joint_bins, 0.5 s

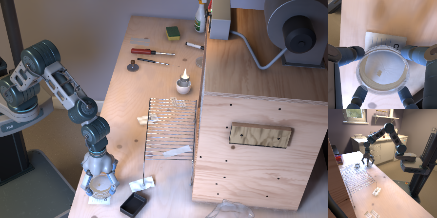R joints -15 4 32 102 0 46 -1, 612 123 41, 0 0 -100, 98 22 0, 88, tips 0 -53 157, 54 0 157, 0 54 158, -53 0 158. Torso joints 540. Camera 1534 -391 1302, -57 49 -66, 63 77 3

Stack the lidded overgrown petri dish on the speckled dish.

128 128 128 128 128 128 128 173 128 120 128 136 128 129 128 136 127 119 128 127 128
